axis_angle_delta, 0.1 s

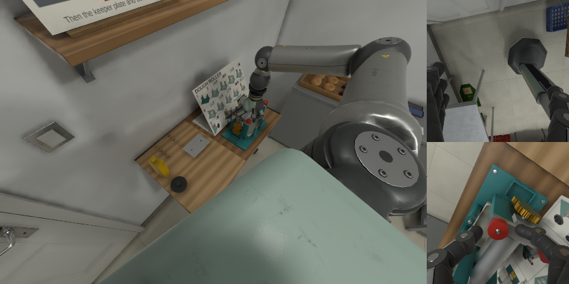R 435 -505 172, 0 -1 -100, 65 76 -1, 41, tips 0 -29 145, 23 102 129, 0 30 144, -23 103 129. L 295 466 578, 0 -1 -100, 0 -100 1, 126, tips 0 76 145, 23 -74 147, 0 -74 147, -23 -74 147. Base. Head -36 56. Camera 113 -48 767, 45 -32 -83, -59 -81 0

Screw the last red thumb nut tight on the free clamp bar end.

right position: -0.2 0.5 0.2; rotation: 0.01 0.02 1.00 27.5; thumb: 0.0 0.0 0.0; index: 0.0 0.0 0.0; middle: 0.0 -0.1 0.2; ring: 0.0 0.0 0.0
left position: -0.2 0.5 -0.1; rotation: -0.83 -0.55 -0.13 0.2
base: 0.0 0.1 0.0
head: 0.2 0.0
